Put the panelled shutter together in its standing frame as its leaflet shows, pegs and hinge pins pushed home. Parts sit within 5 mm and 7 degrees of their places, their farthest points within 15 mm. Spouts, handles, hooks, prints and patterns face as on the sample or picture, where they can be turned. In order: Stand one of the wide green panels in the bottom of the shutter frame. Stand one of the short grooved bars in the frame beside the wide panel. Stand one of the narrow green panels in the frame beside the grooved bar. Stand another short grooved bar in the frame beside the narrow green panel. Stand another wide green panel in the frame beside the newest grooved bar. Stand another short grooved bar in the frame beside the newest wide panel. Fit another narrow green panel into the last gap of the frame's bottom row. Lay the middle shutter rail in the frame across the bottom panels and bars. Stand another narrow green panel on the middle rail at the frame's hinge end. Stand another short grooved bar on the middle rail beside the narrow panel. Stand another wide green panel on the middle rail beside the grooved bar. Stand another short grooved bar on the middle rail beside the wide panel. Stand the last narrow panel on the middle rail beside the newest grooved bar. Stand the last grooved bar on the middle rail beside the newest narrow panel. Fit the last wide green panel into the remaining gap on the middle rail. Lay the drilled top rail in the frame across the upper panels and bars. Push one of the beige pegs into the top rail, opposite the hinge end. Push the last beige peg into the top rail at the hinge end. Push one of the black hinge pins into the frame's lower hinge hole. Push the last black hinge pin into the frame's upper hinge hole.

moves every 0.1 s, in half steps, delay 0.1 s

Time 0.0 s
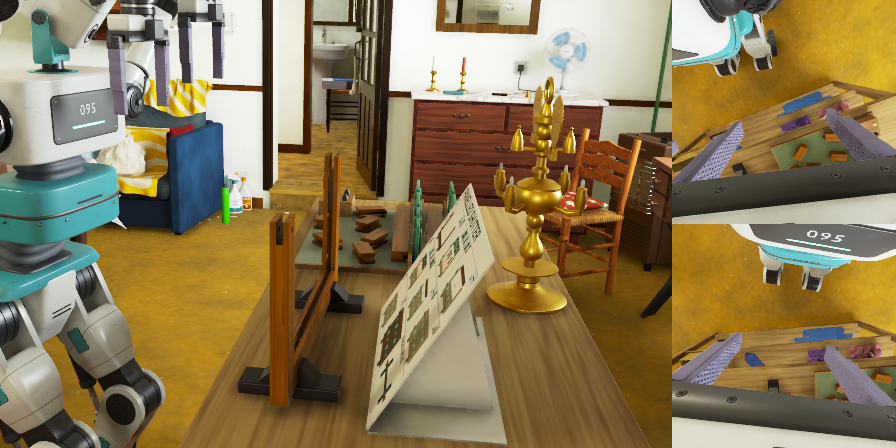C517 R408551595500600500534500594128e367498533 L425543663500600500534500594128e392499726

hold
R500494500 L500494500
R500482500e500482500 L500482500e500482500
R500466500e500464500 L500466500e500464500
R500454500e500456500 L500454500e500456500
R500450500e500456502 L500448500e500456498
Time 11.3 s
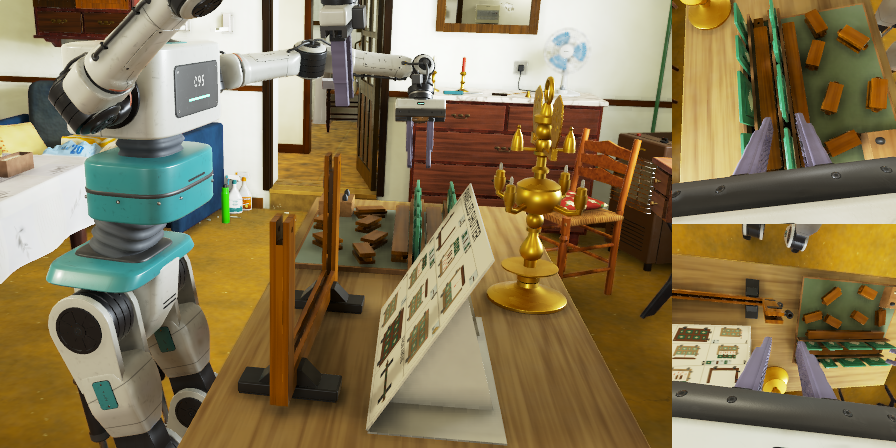C517 R505542579509598517518482597038e448494516 L556599694496587451401502511035e485534714

L500536484
L499516492e500498498
hold
hold
hold
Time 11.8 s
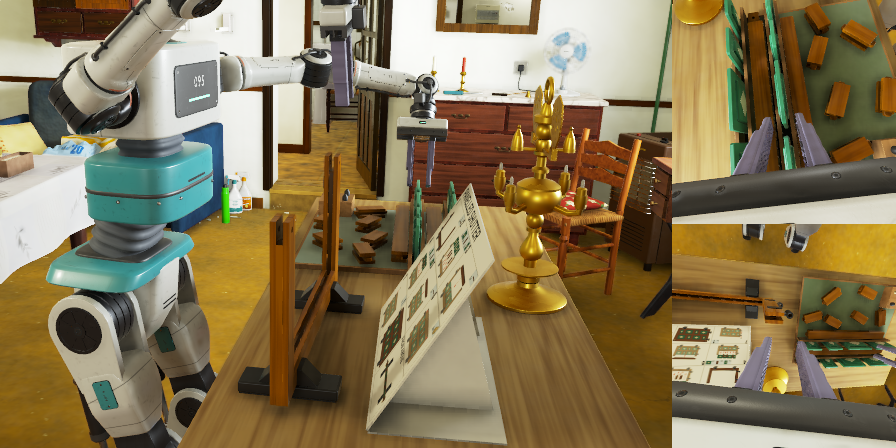C517 R505542579509598517518482597038e448494516 L556608690494587450401499512035e488538710

L501516492
L500532484500498498500
L499542478
L497542477
L499536480
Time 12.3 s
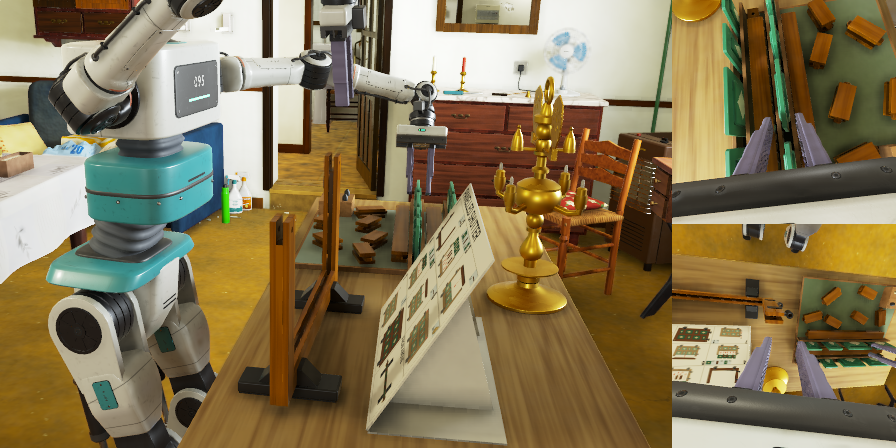C517 R505542579509598517518482597038e448494516 L556614687495587450401500511035e487540711

L498526486
L499512492
hold
hold
L500500500500500500464
hold
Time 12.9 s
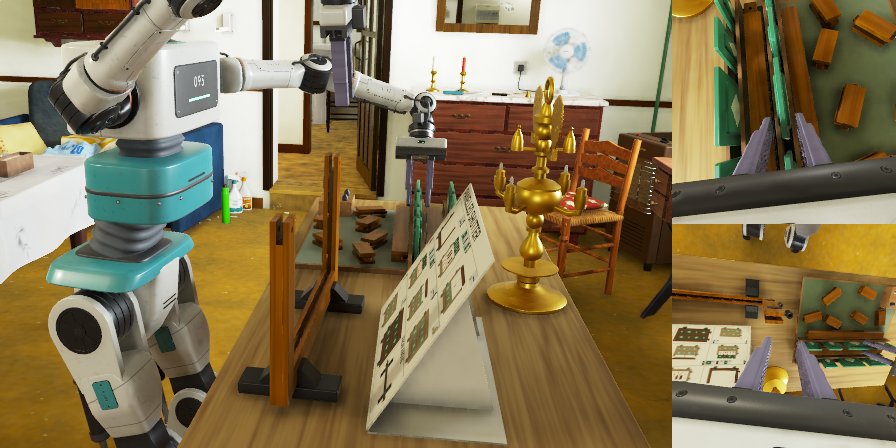C517 R505542579509598517518482597038e448494516 L556620684495587450401500511035e487542711

hold
hold
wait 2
L500498500
R505500507502506502500 L500486500
R510502513505512505500 L500470500
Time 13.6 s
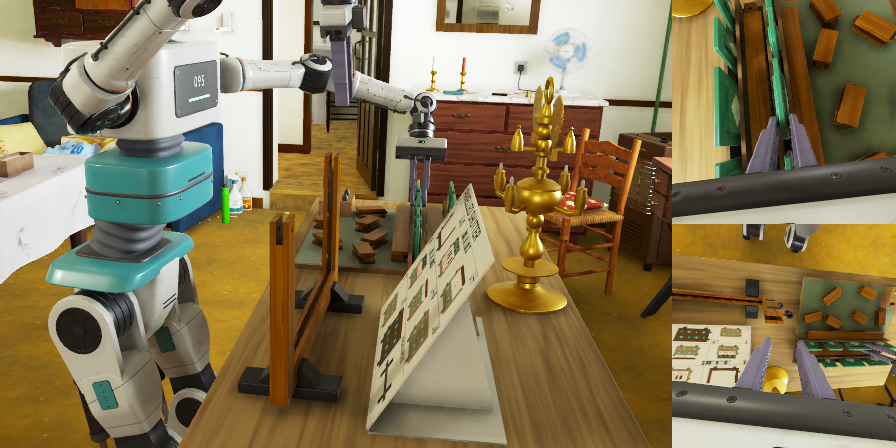C517 R505542579509598517518482597038e448494516 L556620684495587450401500511017e487542711

R515508524509518509500 L500456500
R520510531513526512500 L500446500
R526510536512530514500 L500438500
R526508536514530514500 L500434500
R526508536515530512500 L500440500500498500500
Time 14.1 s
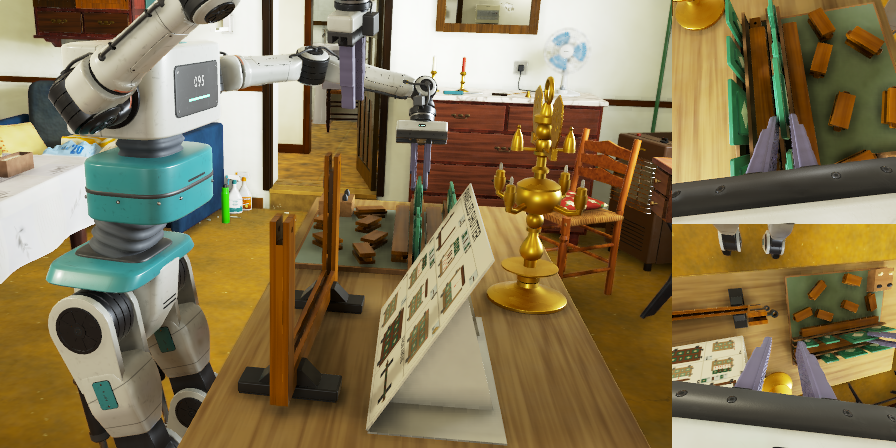C517 R510544586504597524539476589038e453496521 L556607684495587451401501511017e485536713

R526510536514532514500 L498450498500496498500
R527510538514532514500 L495456489499492496500
R527510538515532512500 L491458479499490496500e466472530
R527508536513530512500 L478460455497488494500
R527508536514530514500 L463462430497484492500
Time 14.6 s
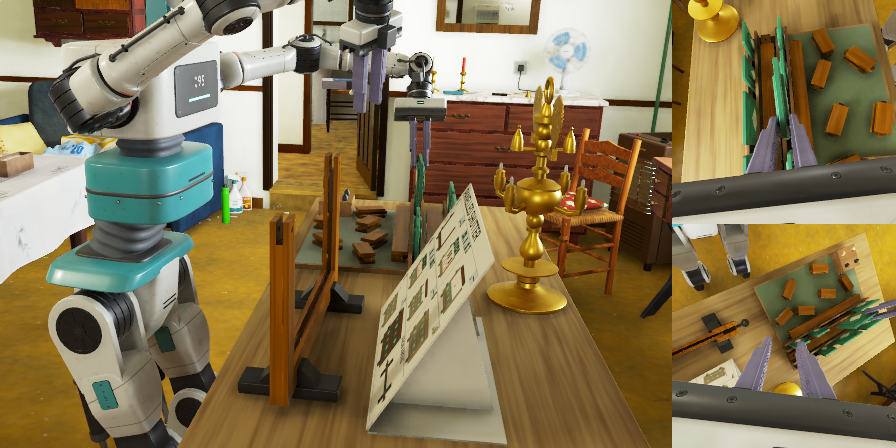C517 R517547597500593536567473569038e459500527 L555593682500587451400503505017e480529719

R527508538514530514500 L454464419497482492500
R527508536515530512500 L451462415497482492500
R522508531511526510500 L449460413497482492500
R517510524509520507500e505504511 L449460413495482493500e472490516
R511516522505512505500 L451460413495480493500
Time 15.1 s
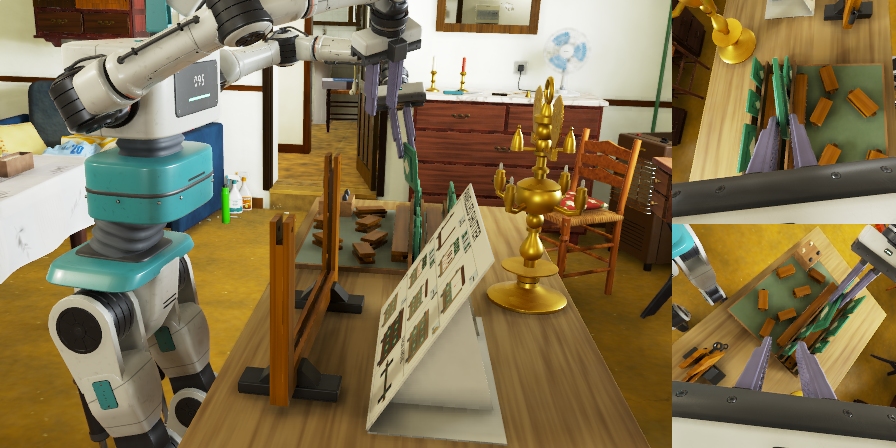C517 R524549606500588547586476545038e463505533 L543583660517586451402513488017e466527730

R506520517 L451460413497480492500
R503514508 L451460413497482492500
L451460415497482492500
R500500500 L454464421497482494500e511454477
L459468430497484494500
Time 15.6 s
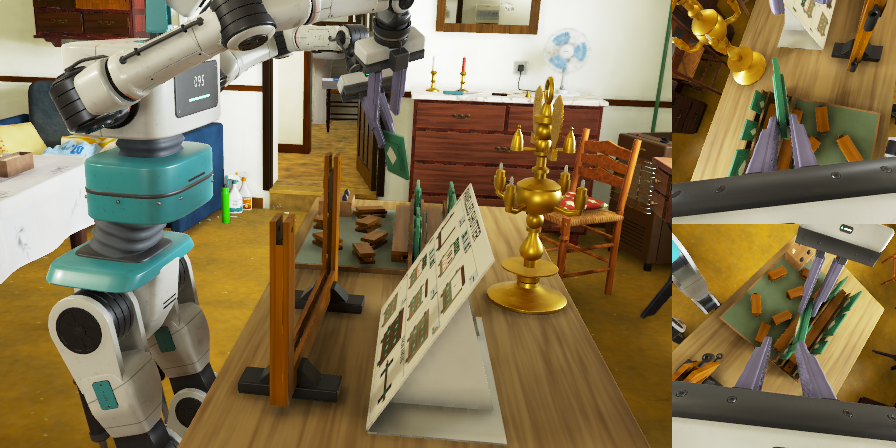C517 R526553610501587549589477540038e464506535 L530572636533582454407521470017e465521729

L470476450497488496500
L482484469498492498500
L492494485
hold
L500500500
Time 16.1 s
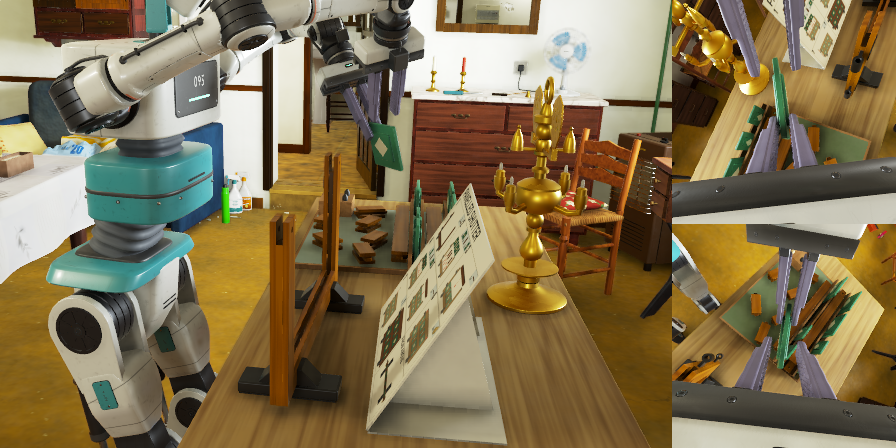C517 R526553610501587549589477540038e464506535 L523566624541580457411524461017e467512723

hold
R498500498500502500500 L498500498
R494504483500504502500 L494508483498504502500
R488508466497508504500 L486518466496510503500
R481512443495514505500 L481528445493514507500
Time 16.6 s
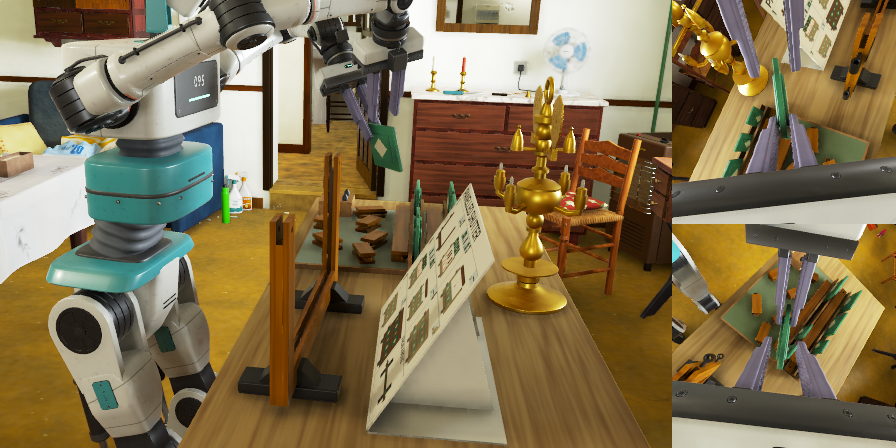C517 R525553609501587549589477539038e463505533 L523567623540580456411523462017e468511722

R475514428493516507500 L476534434491518509500
R476516434493514507500 L479530445491516507500e526498475
R482518451493510507500 L485518464494510503500e517498482
R489520478495506505500 L492508485498504502500
R496522497
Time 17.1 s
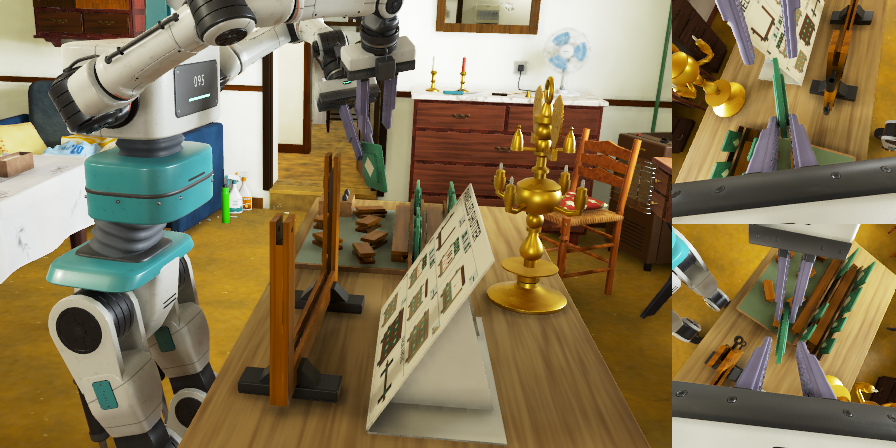C517 R520557593502590544595484528038e458503520 L518574608529579446405516472017e475511716

R499516504 L500500500
hold
hold
hold
R504500484 L504502488
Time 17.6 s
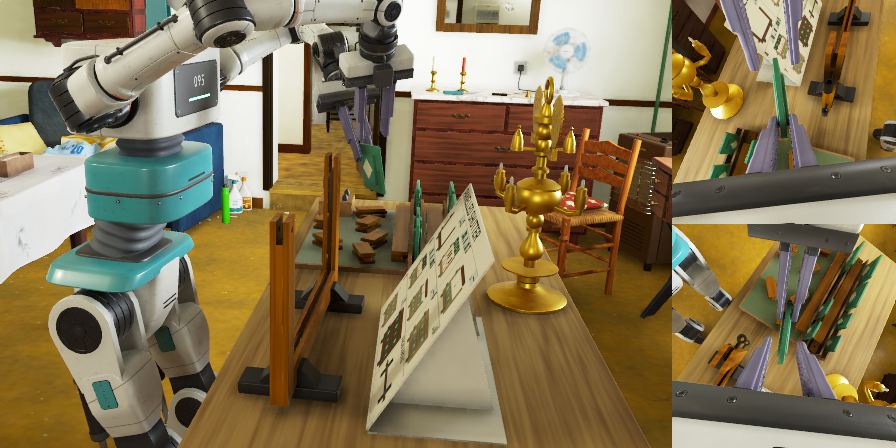C517 R519560593501590543595485527038e458504519 L517575608528579446405515473017e476511716

R509498463 L508504473
R516498440498498500500 L513506451498498500500
R520498428e492504481 L516506438
R517500436 L516506438
R513502451 L516506444498498500500
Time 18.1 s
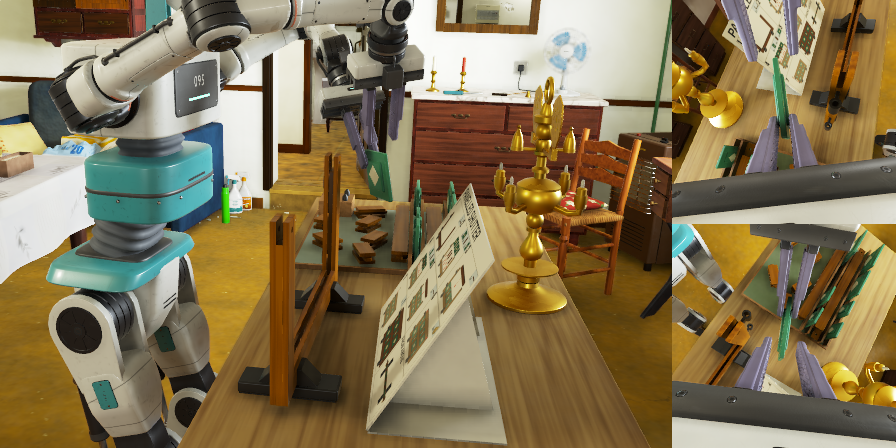C517 R523560579501590543595485528038e457505515 L520576597528579446405515472017e482508706

R507514477498498500500 L511506459
R504520499 L508502473
R501514506 L504500488498500498500
hold
hold
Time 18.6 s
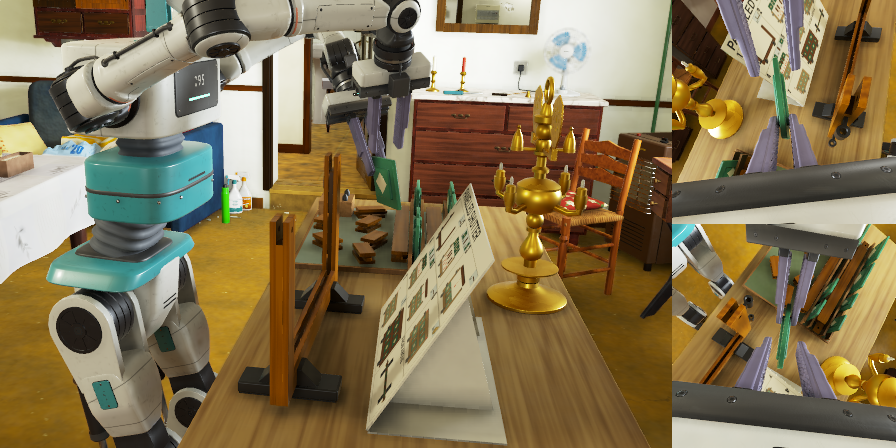C517 R524563575501591542594486529038e457507513 L523577588529578445406515471017e487507696

L500498500
R500502500
R501512504 L500500500
R501524510
R500534516502500498500
R502538516
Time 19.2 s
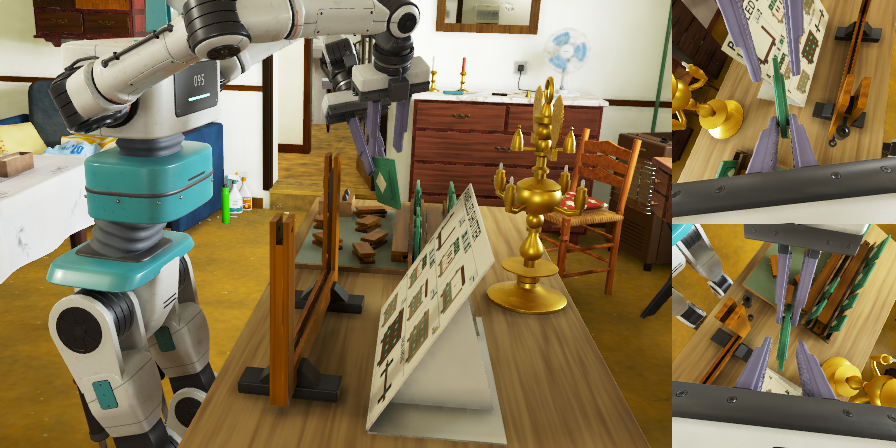C517 R524565576501591542595486529038e457508513 L523577588530578445406515471017e487507697

R502538514
R502540516
R502534516
R500526512500500498500
R499514506
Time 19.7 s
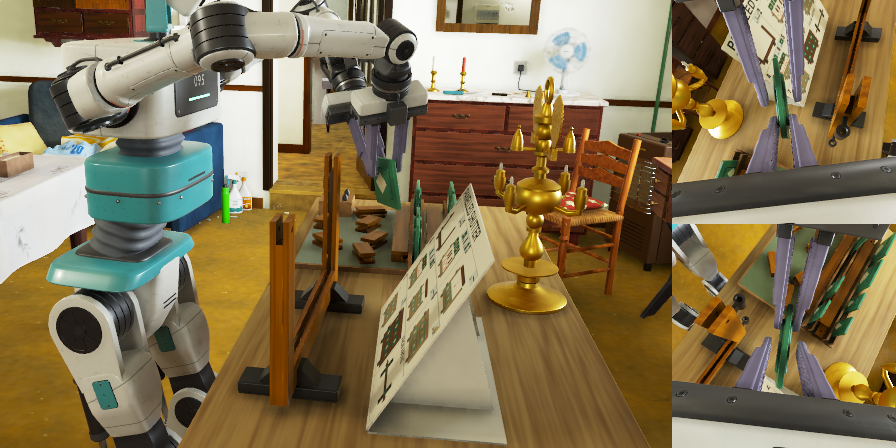C517 R525576581501590543594485529038e459513513 L523577588530578445406515471017e487507697

hold
hold
R500498500500500500462
hold
hold
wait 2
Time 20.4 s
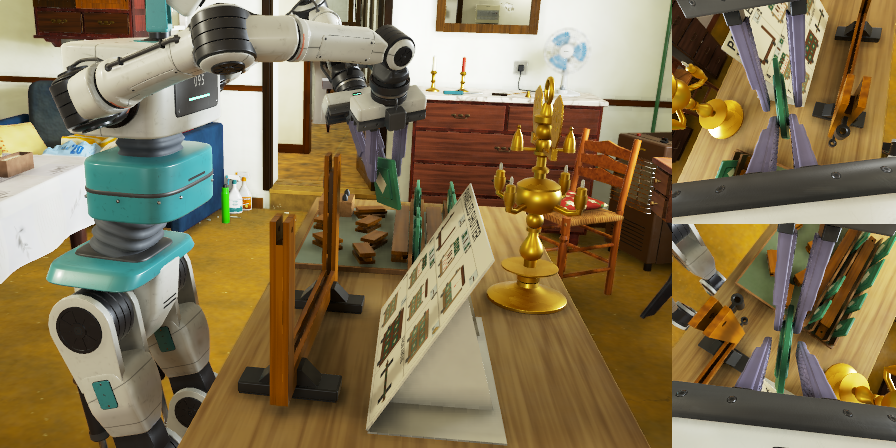C517 R525577581502590543594484529034e459513513 L523577588530578445406515471017e487507697

hold
L500500500500500502518
Le496492497
hold
R500500500
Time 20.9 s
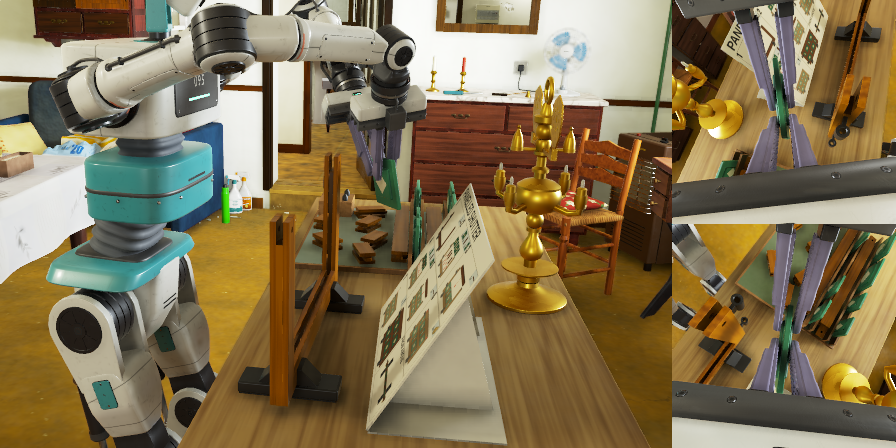C517 R525578581502590543594484529017e459513513 L523577588529578445406515471017e486506696

hold
hold
L500498502
L495486509
R500496500 L489472521
R500480500500502500500e496486503 L486468530502500500500
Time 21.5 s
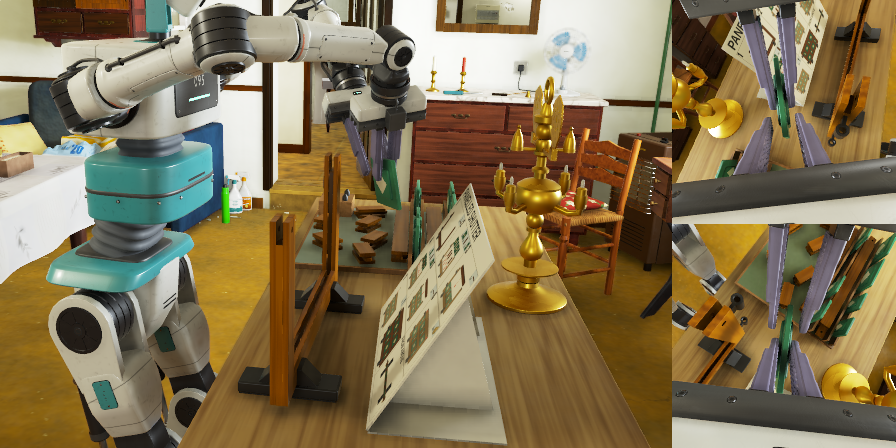C517 R525578581502590543594484529017e459513513 L522576589529578445405515471035e486505697

R500458500502504502500e493476507 L485478536506500503517
R500430500502506502500 L490510543513502506500
R500408500501508504500 L496546548523502511500
R498394500501510504500 L499574556528502514500
R496392497503510504500 L499588564532504516500
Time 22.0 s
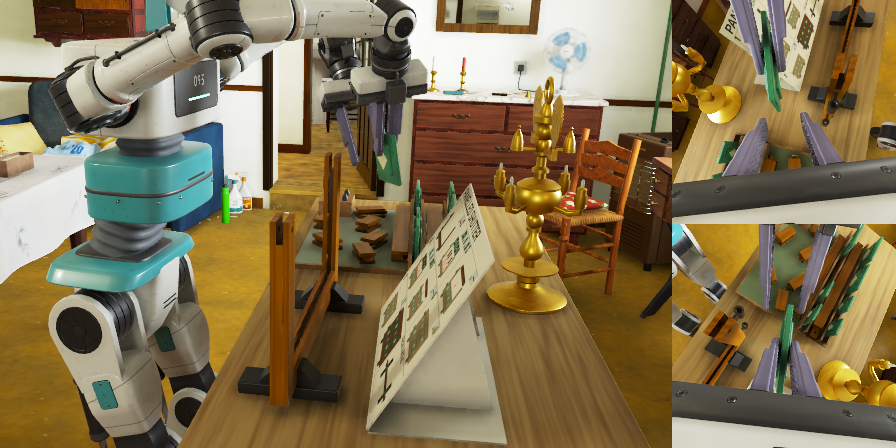C517 R525563581502590544596485525017e458507515 L519576600525585453405513473052e483506703

R482398485503510504500 L499590568534504517500
R466412471503512504500e464462485 L499590566536504517500
R446436452503512504500e446468452 L499588566536504517500e523512467
R428464438503510504500e433482429 L497586566534502517500e525518467
R420490431503510504500e425496415 L498580558530502514500e527538475
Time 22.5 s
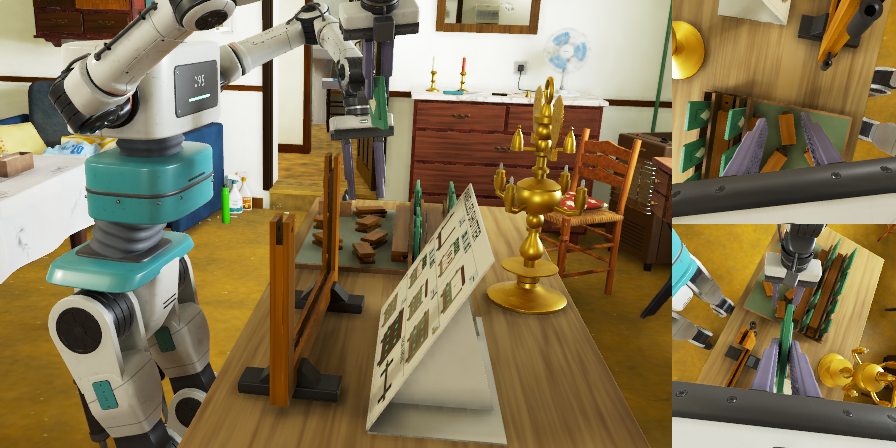C517 R517538575504589546598489514017e449497513 L519601618508598482402505480052e488511697

R420512431503510506500e424510417 L500574548525502511500e525542479
R431540440503510506500e431524426 L500558530515502506500
R446566452503512506500e442536436 L500540512
R467590471503512506500e462540451 L500520502
R485604488503510504500e482540465
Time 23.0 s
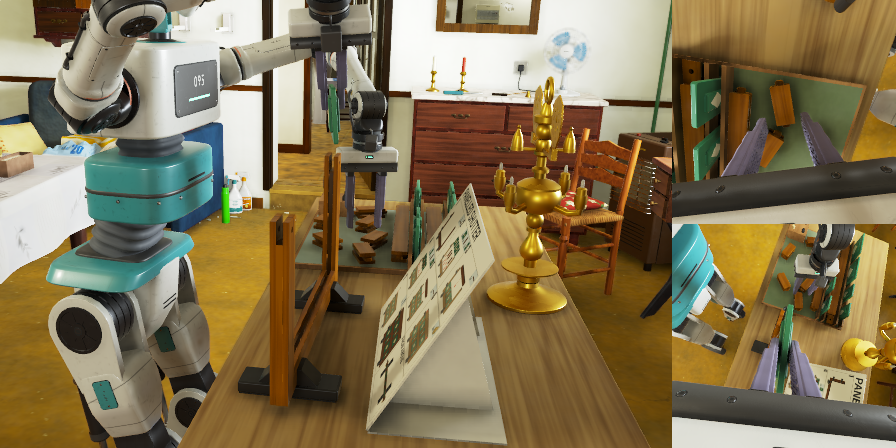C517 R498544558506587549600492502017e430501491 L519618629499600500402499482052e494519692

R496610497503508504500e493538475
R500610498501510504500
R500608498501510504500
R500608500504510503500
R502608500504510503500e509536491
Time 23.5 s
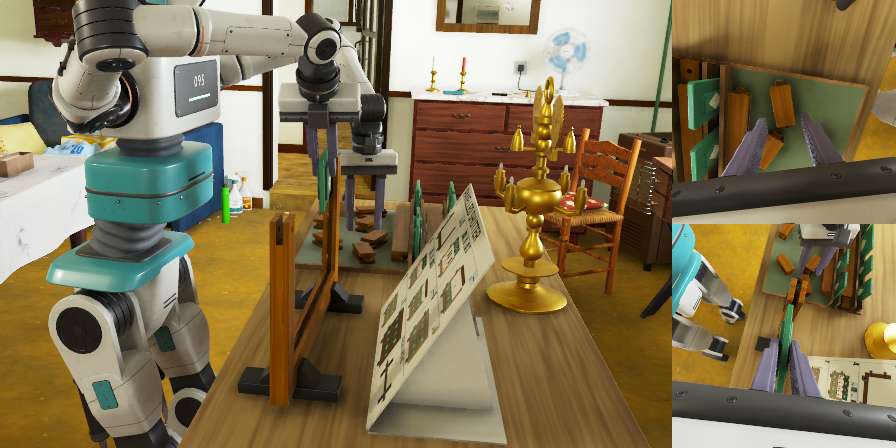C517 R496574557506586550600497493017e428512484 L519619629500600500402500482052e494519692

R502606500501510504500e515530496
R501596506502508502500e518530498
R501582510
R502556512500502500500
R502534512
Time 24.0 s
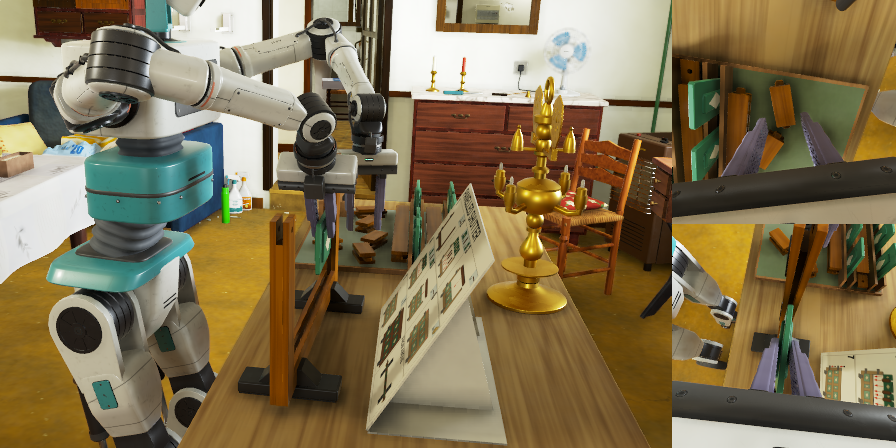C517 R497601558508585552599499485017e432522482 L519619629500600500402500482052e494519692

R501516508
hold
hold
hold
hold
R504506501 L500512498
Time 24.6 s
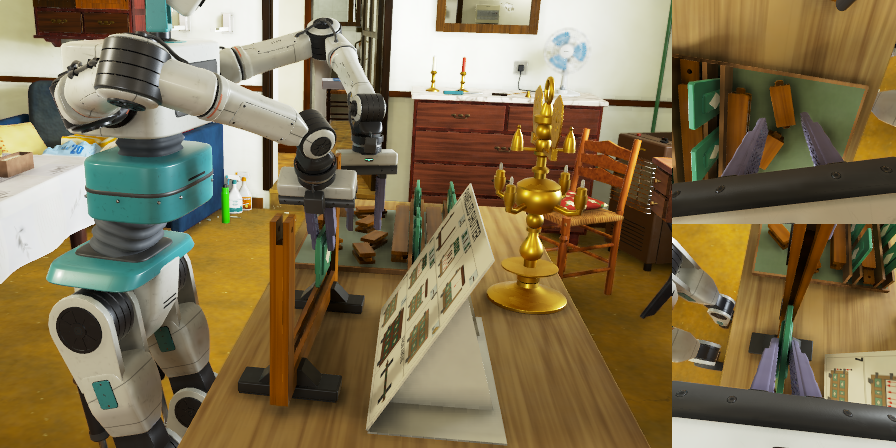C517 R497606560508585552599500485017e434523483 L519619629500600500402500482052e494519692

R506512501500500502500 L499526496500498500500e506522499
R504516503 L498540498e510538499
R502516502 L500546500e510540497
R501514506 L500544500500500498500e509530491
R502508512 L500538500e508520489
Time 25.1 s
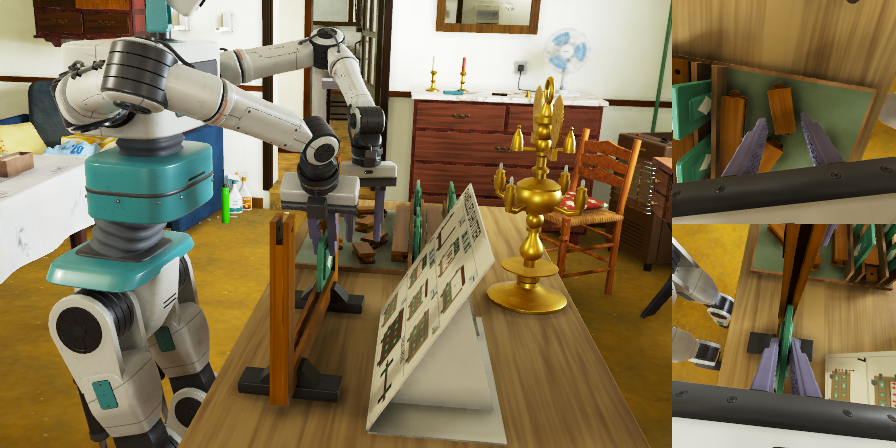C517 R498609560507585552599501485017e436524484 L519627629499600500402500481052e496526691

R504502515 L500530500
R504500515 L502522502
R505502509 L500512500
R504504503
L500500500
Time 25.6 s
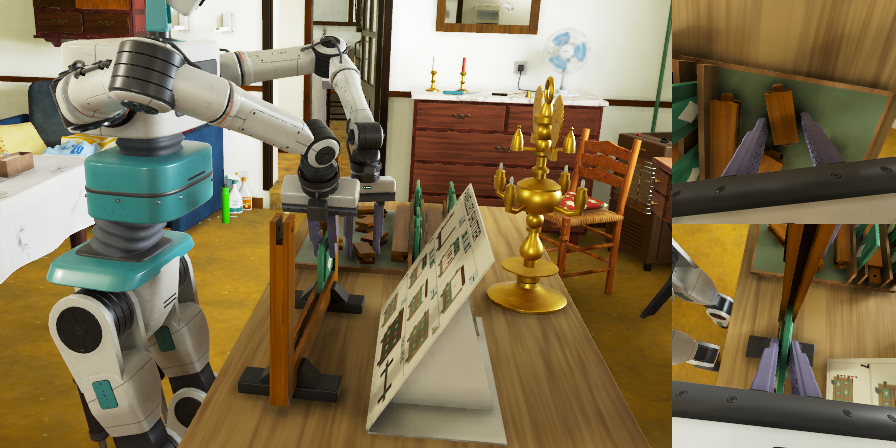C517 R498611563507585552599500486017e438525485 L519634628500600500402500481052e497529690

hold
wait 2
R504500503500502500531 L500500500500500500460
L502500500500500500460
L502500500500500500460
hold
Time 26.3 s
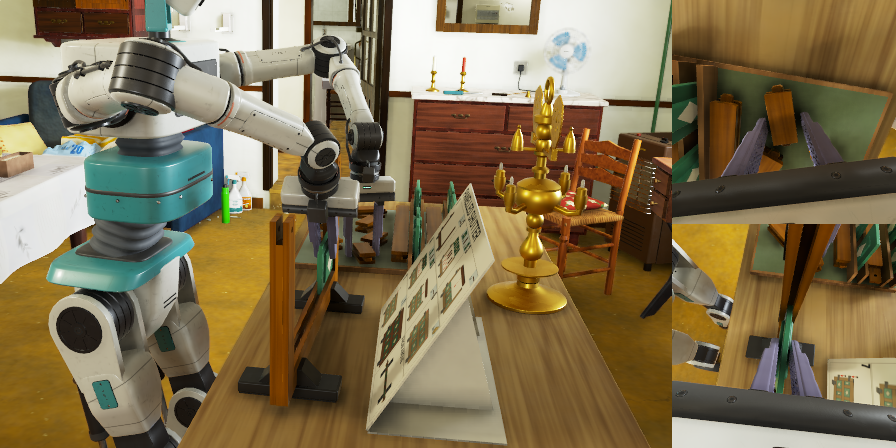C517 R498611563507585552599501485021e439525485 L519634628501600500402501481052e497529690

hold
L498500500500500500463
hold
hold
R499492496 L500492500
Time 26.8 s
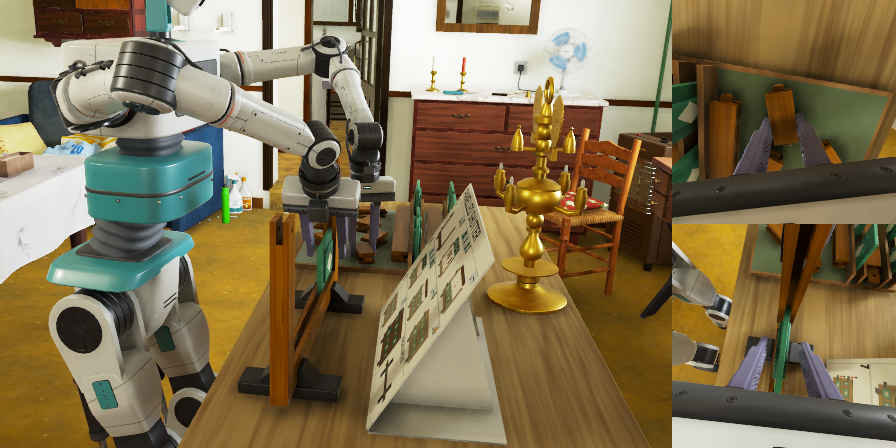C517 R498611563508585552599501485048e439525486 L518634628500600500402500481035e497529690

R496478485 L502476500
R495460477 L500456498
R496448471 L499440496498498500500
R496436473503504504500 L502426488493496493500
R494418481506510513500e478474497 L501416478486496486500
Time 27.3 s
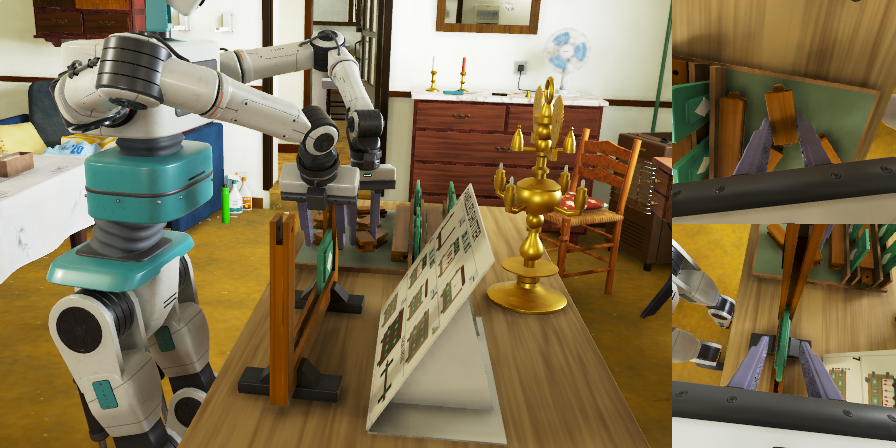C517 R498603559508585552599500485048e434522483 L519625628501600499402501480035e495525692

R497404492507514521500e491464507 L500410468479494479500e469456538
R499400504508516527500e504466515 L501408464477492477500
R508402517510518530500e519468523 L503408464475492476500
R518408529512520530500e534468533 L503408464475492476500
R532418545512520530500 L503406464475492476500
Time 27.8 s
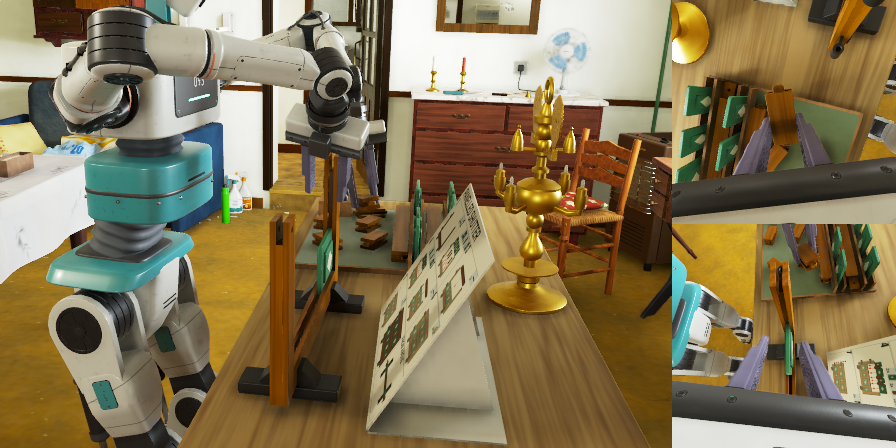C517 R498578558498582557594522472048e432514485 L519601620521596482405515473035e487515702

R545428558512520530500 L501404464477492477500
R552434565510520530500 L503404464477492477500
R556436568510520530500 L503406464475494476500e476478517
R555436570512520528500 L501410466477494479500e478478513
R555436570512520528500 L500416470478494481500e483482508
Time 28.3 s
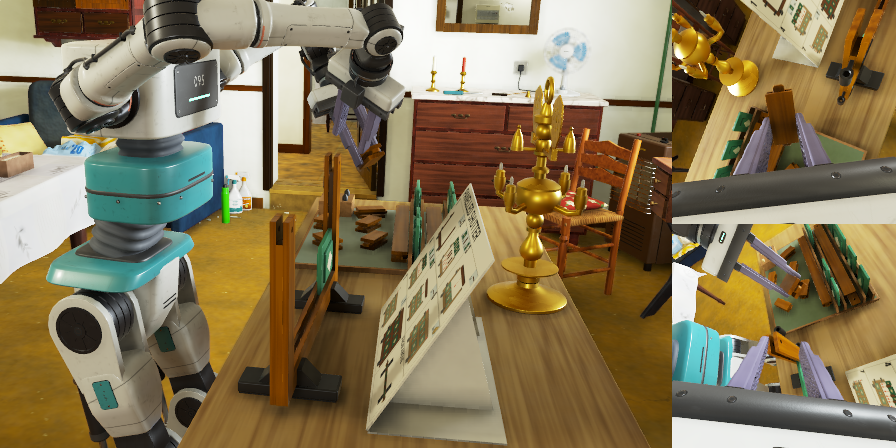C517 R510557573487573567576550459048e448509501 L520574610544582463413529461035e480508708

R550444561511518526500 L501434476482496483500e487486504
R542454552508514519500 L502454484487496488500
R527474542506510513500 L501474490493498493500
R512496532503506506500
R504508519 L500498498
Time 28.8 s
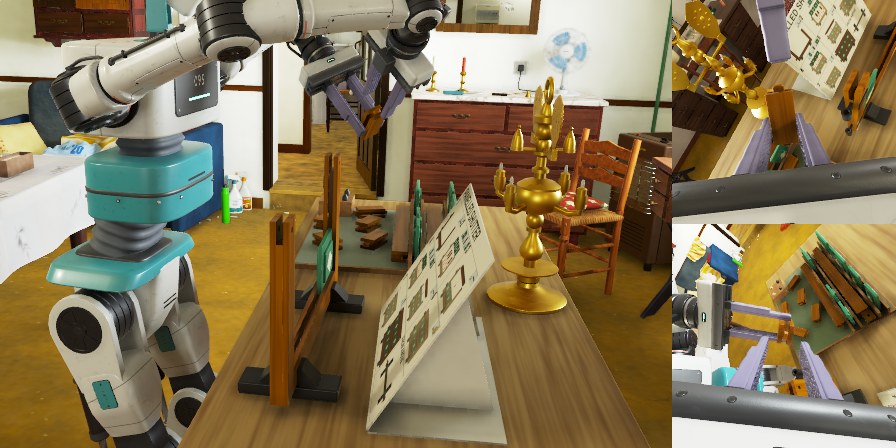C517 R521544589482564575557569455048e461510519 L520558604556570455419534453035e477504709

R501506508
hold
hold
hold
hold
R498510512
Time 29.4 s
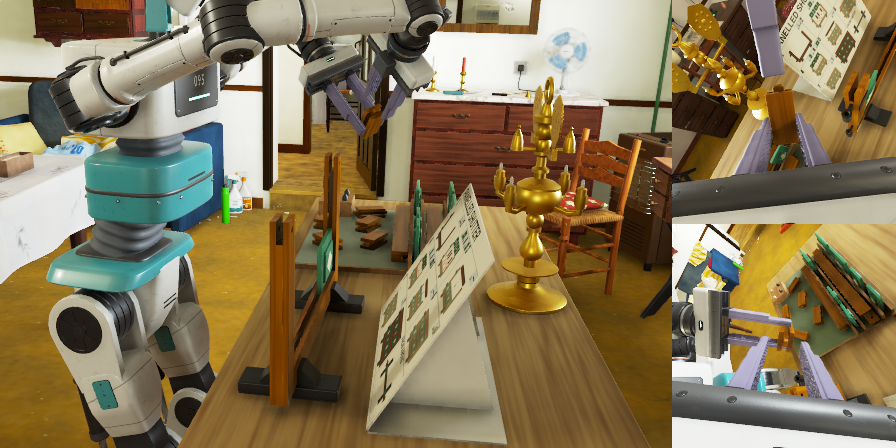C517 R521545592483564575556569454048e461510520 L520558604556569454419534453035e477504709

R495522524
R494530531
R494530531502502500500
R494528529
R497522524
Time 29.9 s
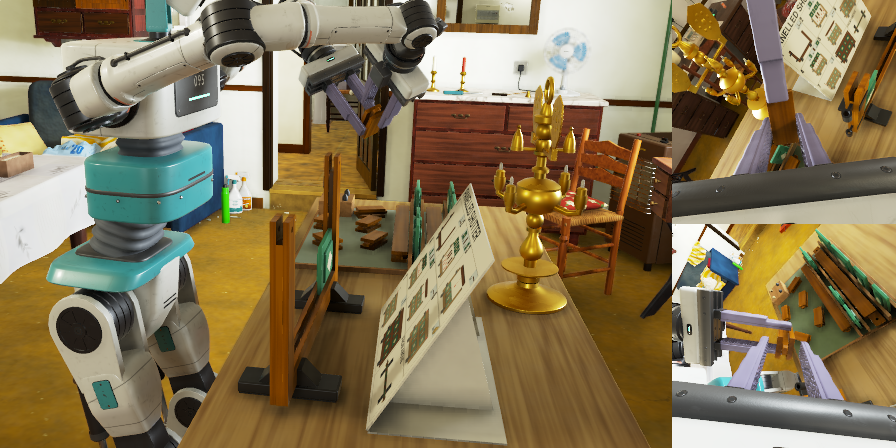C517 R520551598483563575556569454048e462511520 L520558604556569454419534453035e477504709

R498512514
hold
R500500500
R500500500500500498460
R500500500500500498460
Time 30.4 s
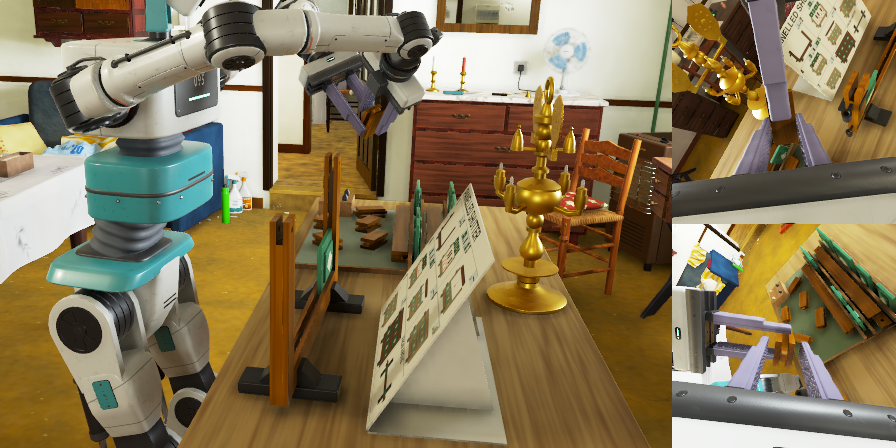C517 R519554601483563576555570454048e462512520 L520558604556569454419534453035e477504709

R500498500500500500460
hold
R500500500500500500467
hold
L500500500500500500517
hold
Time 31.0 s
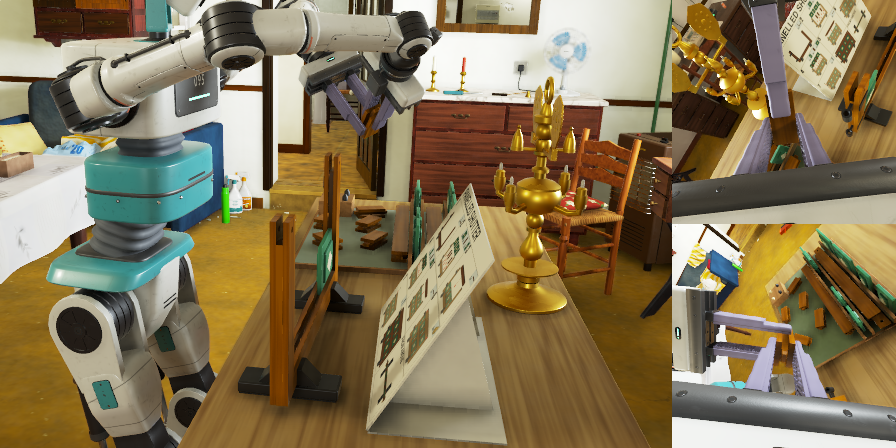C517 R519554601483563576556569454024e462512519 L520558604556569454419534453035e477504709

hold
hold
L498498502
L489488509
L480476517
